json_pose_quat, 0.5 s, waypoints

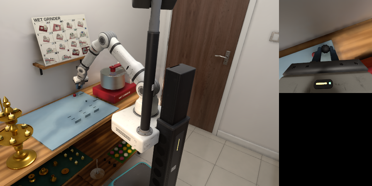R 753 84 856, 46 -3 -89, -6 -100 0, 28. Base. Camera -656 809 1611, 62 -64 -46, -69 -72 6
{"arm": {"position": [0.753, 0.084, 0.856], "rotation": [0.006, 0.971, -0.028, 0.239], "gripper": 0.028}, "base": [0.000, 0.000, 0.000]}

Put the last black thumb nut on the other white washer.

{"arm": {"position": [0.707, -0.039, 1.000], "rotation": [0.003, 0.969, -0.012, 0.248], "gripper": 0.000}}
